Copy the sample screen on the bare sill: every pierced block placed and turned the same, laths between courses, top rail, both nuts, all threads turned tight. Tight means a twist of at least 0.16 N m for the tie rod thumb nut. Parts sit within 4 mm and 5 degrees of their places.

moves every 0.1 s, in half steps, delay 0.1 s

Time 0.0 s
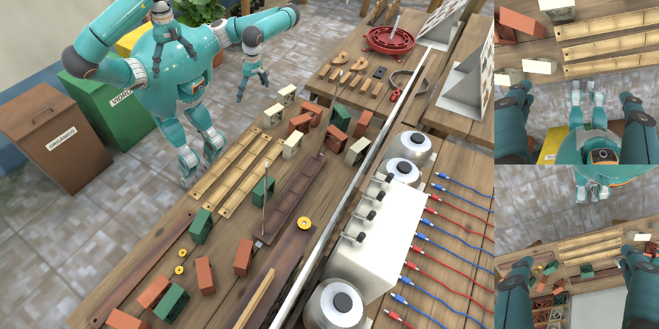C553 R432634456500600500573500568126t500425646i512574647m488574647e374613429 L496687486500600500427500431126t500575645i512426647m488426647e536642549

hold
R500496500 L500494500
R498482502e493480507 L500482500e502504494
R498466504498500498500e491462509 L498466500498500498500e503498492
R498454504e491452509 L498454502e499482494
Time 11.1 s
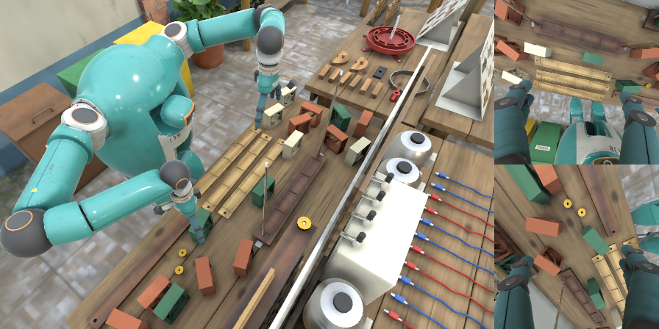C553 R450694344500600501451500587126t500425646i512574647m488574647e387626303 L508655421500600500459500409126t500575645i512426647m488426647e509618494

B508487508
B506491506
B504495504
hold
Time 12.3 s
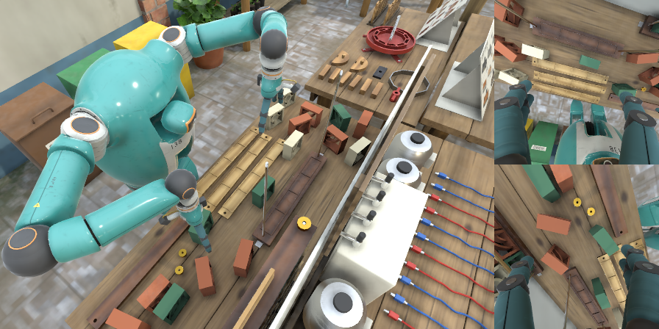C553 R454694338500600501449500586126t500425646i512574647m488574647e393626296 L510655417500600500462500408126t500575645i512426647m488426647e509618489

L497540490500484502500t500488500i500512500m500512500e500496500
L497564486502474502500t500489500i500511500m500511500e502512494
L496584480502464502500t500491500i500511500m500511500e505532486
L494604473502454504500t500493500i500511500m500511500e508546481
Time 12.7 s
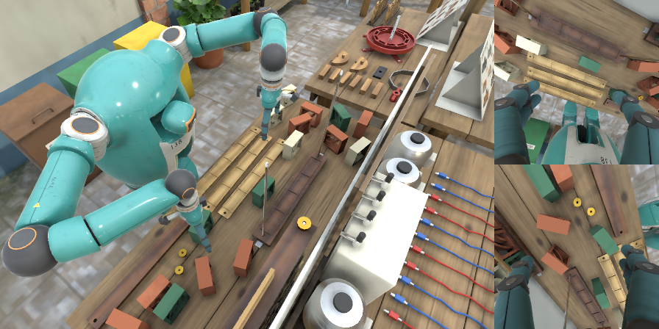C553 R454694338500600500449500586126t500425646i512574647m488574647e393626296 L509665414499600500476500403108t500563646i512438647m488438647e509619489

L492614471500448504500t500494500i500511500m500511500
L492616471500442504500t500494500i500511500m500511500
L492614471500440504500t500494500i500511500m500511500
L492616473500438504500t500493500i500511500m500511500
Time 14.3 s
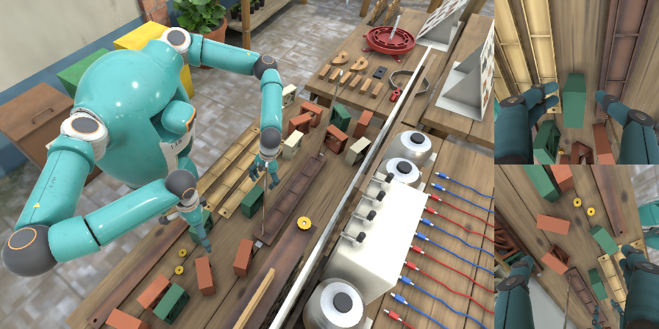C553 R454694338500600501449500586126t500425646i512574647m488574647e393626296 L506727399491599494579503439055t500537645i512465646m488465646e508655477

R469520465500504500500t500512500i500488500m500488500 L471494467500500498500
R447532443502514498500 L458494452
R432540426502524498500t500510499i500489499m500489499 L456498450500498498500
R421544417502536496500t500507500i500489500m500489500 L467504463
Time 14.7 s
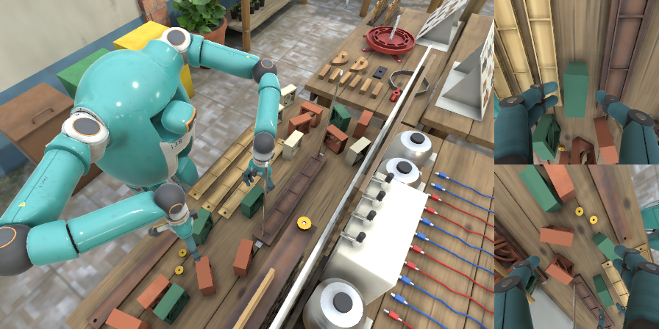C553 R446699329501600501455499589110t500436646i512563647m488563647e383625295 L499726392492600494579503439056t500537646i512464646m488464646e508655471

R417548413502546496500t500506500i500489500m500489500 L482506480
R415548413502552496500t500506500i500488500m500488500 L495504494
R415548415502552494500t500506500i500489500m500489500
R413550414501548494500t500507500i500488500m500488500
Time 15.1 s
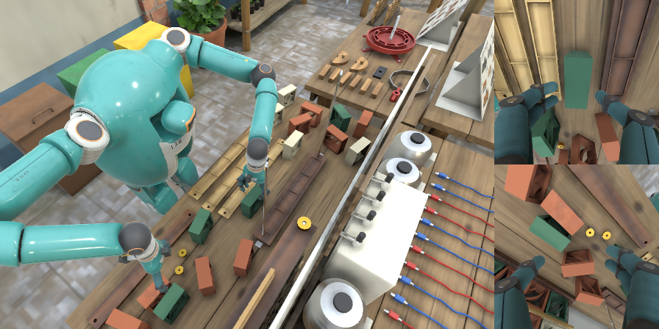C553 R428709311505600503488498599089t500444646i512550647m488550647e362617300 L495727388493600494580503440056t500537646i512464646m488464646e506656465

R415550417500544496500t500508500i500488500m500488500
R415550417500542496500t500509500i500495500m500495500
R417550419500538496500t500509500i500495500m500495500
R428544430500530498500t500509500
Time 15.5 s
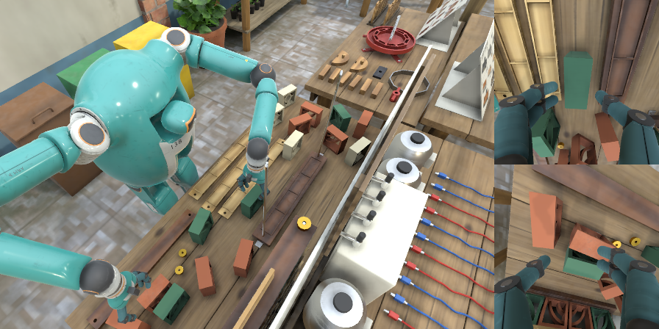C553 R412719295509600502517497598071t500451646i512539647m488539647e353611305 L496727388493600494580502440056t500537646i512464646m488464646e506656466

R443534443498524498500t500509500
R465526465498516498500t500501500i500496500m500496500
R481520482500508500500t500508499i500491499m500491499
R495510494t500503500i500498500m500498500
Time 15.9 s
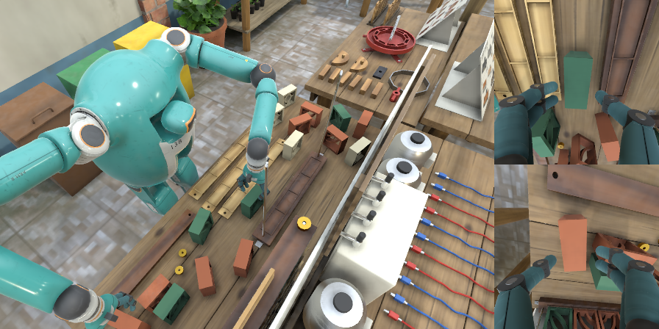C553 R400727282511599500535496594059t500461646i512536647m488536647e352611305 L496727388493600494580502440056t500537646i512464646m488464646e506656466

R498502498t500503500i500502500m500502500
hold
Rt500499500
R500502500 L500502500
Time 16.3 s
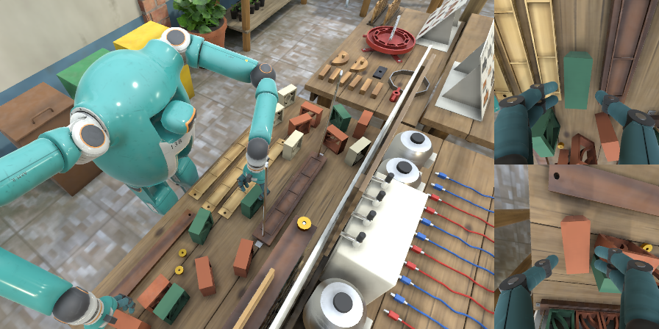C553 R399728281510599500536496593054t500464646i512535647m488535647e353612305 L496727388493600494580502440056t500537646i512464646m488464646e506656466

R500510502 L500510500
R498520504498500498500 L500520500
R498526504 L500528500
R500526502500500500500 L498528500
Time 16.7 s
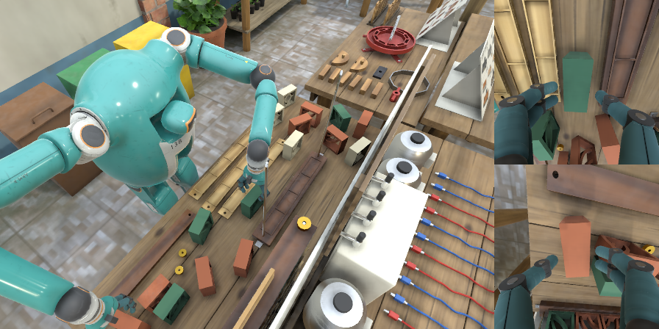C553 R399731282511599499536497593056t500463646i512536647m488536647e353613304 L496730388493600494580503440056t500537646i512464646m488464646e506657465

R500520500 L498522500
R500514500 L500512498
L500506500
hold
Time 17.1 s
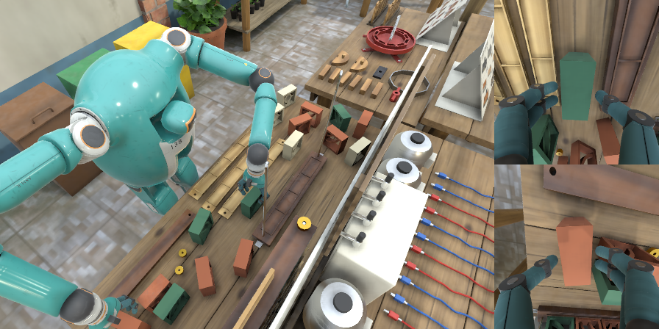C553 R399735282511599499536497593056t500463646i512536647m488536647e355616303 L496734388493600495580503440056t500537646i512464646m488464646e505660465

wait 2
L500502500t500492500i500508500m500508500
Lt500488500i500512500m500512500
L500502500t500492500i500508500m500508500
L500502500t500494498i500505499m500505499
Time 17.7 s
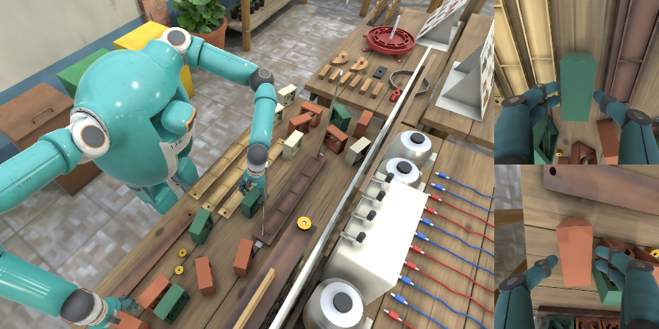C553 R399735282511599499536497593056t500463646i512536647m488536647e355616303 L496735388493600494580502440050t500534646i512467647m488467647e505660465

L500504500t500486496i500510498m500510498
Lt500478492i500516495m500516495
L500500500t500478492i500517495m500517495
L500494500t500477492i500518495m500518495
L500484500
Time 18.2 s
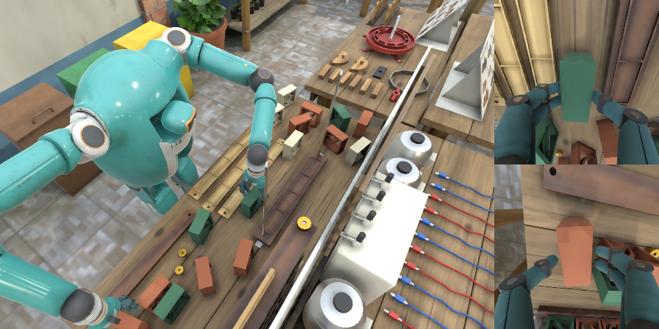C553 R399735282511599499536497593056t500463646i512536647m488536647e355616303 L496735388493600494580503440038t500528645i512472646m488472646e505660465

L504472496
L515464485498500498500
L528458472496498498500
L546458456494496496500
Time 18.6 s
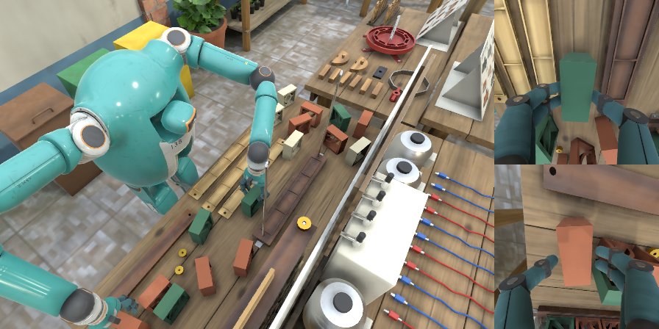C553 R399735282511599499536497593056t500463646i512536647m488536647e355616303 L497730387493600494580502440038t500528645i512472646m488472646e505657464

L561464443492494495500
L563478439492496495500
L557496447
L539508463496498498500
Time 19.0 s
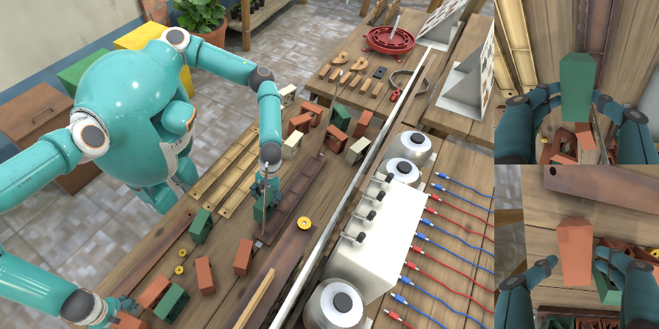C553 R399735282511599499536497593056t500463646i512536647m488536647e355616303 L507724378496599490582498442038t500528645i512472646m488472646e504654457

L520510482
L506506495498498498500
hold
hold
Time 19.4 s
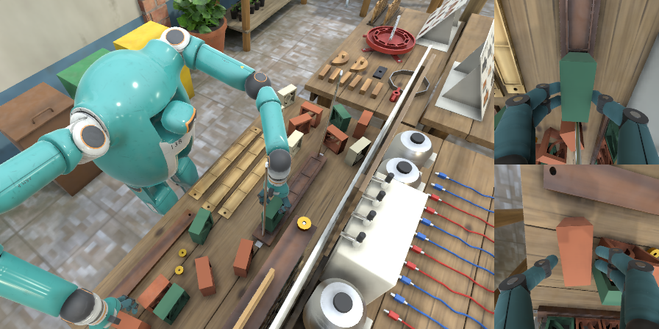C553 R399735282511599499536497593056t500463646i512536647m488536647e355616303 L514725371497599488582495443038t500528645i512472646m488472646e501655451

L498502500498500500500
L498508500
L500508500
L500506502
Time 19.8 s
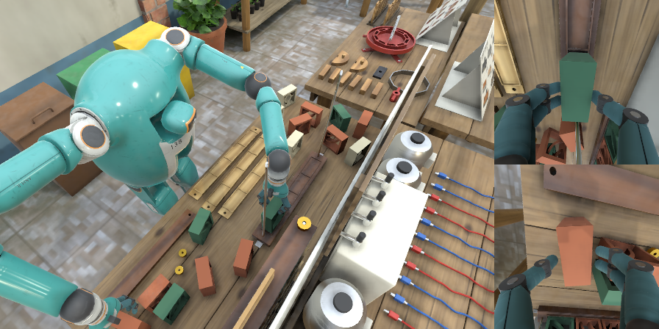C553 R399735282511599499536497593056t500463646i512536647m488536647e355616303 L514726371497599487582495444038t500528645i512472646m488472646e501655451

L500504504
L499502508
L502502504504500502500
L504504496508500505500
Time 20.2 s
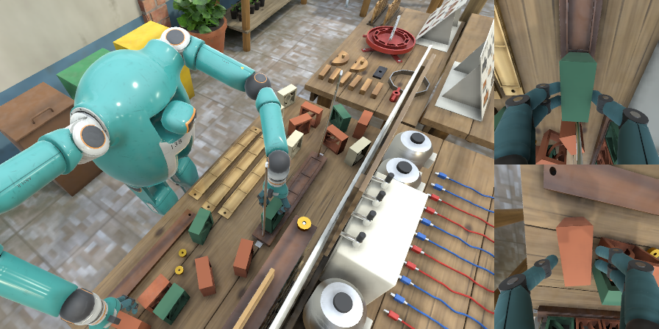C553 R399735282511599499536497593056t500463646i512536647m488536647e355616303 L514728371497599487582495444038t500528645i512472646m488472646e501656452

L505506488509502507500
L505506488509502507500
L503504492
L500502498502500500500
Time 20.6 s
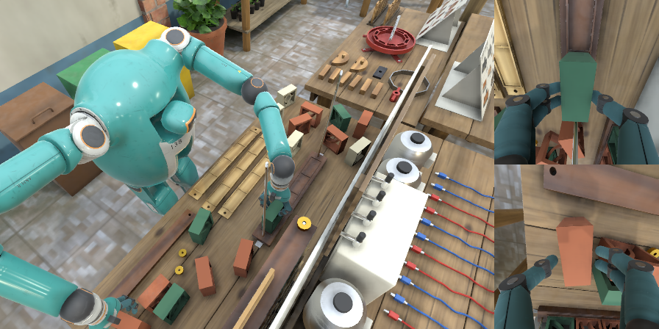C553 R399735282511599499536497593056t500463646i512536647m488536647e355616303 L514729370493599493582502443038t500528645i512472646m488472646e497657445

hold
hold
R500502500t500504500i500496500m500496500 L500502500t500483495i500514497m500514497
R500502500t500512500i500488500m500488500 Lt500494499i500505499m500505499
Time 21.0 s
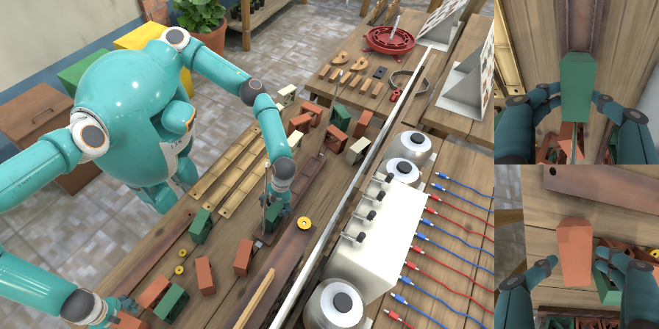C553 R399735282511599499536497593056t500463646i512536647m488536647e355616303 L515729370492600494582503443038t500528645i512472646m488472646e497656444

R500502498t500512500i500488500m500488500 L500500500t500501500i500499500m500499500
R500502498t500506499i500495499m500495499 L500496500t500502500i500498500m500498500
R500502500t500512496i500491497m500491497 L500486500t500503500i500497500m500497500
R500504500t500521492i500485495m500485495 L502474500t500503500i500496500m500496500
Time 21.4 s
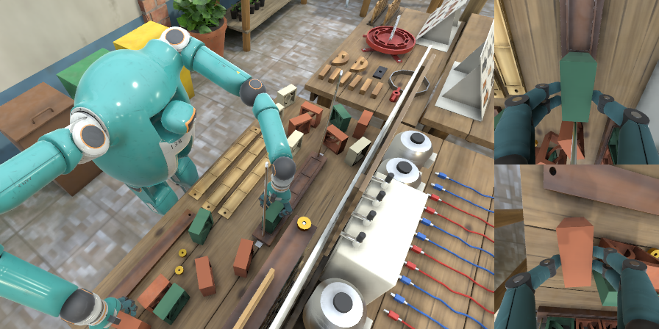C553 R399735282511599499536497593041t500471646i512528647m488528647e355616303 L514729370492600494582503443042t500530645i512471646m488471646e497656444

R500500500t500522492i500483495m500484495 L507470511t500507500i500494500m500494500
R500492500t500522492i500482495m500482495 L514476527t500506500
R502472500 L524478544t500504500
R504446500 L531474557
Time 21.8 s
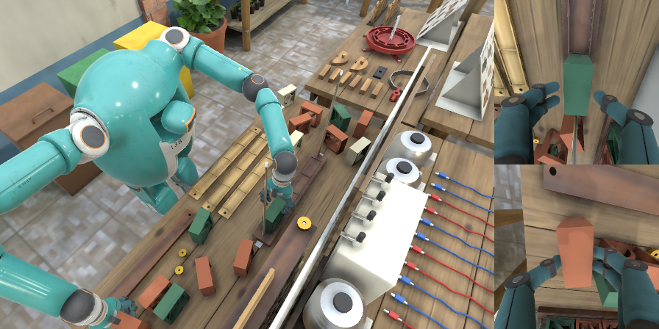C553 R399735282511599500536497593038t500472645i512528646m488528646e355616303 L515724372493600494582503443050t500534645i512467646m488467646e500654448

R508424503e472458528 L538470575
R513408507e467458533 L542470592
R525404512 L545474606
R535410517500498500500 L547480614
